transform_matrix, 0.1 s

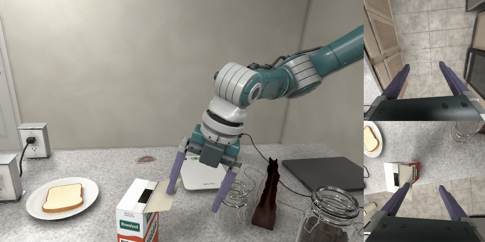R 407 -207 214, 23 -9 -97, -91 34 -25, 80. L 397 295 267, 0 0 -100, 0 100 0, 80. Camera 501 172 516, -16 -92 -36, -99 15 4
right matrix: -0.355 -0.906 0.229 0.407 -0.935 0.343 -0.091 -0.207 0.003 -0.246 -0.969 0.214; gripper: 0.080
left matrix: -1.000 0.000 0.000 0.397 0.000 1.000 0.000 0.295 0.000 0.000 -1.000 0.267; gripper: 0.080

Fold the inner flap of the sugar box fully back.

right matrix: -0.355 -0.891 0.282 0.421 -0.935 0.339 -0.107 -0.212 0.000 -0.302 -0.953 0.240
